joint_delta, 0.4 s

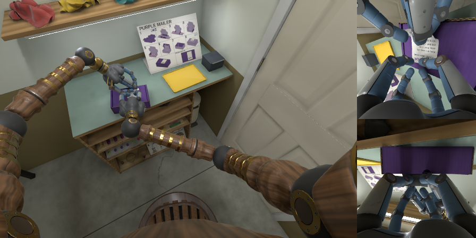R joints 9 27 -74 99 -35 -74 21, 711 172 961, 92 9 -38, 20 73 65, 33, tips 0 -26 179, 25 0 179, 0 26 179, -25 0 179. L joints 44 67 -85 72 97 -69 -17, 807 178 951, 6 -57 -82, -76 50 -40, 24, tips 0 21 178, 22 0 179, 0 -22 179, -23 0 179. Torso joints 414. Base. Head -7 57. Camera 104 -6 1645, 53 -7 -84, -13 -99 0

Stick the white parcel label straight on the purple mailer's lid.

R503498499498499504501484t500508500i491500500m500491500r509500500 L499496499497498504496505t500506502m500499500r495503502 B500500500
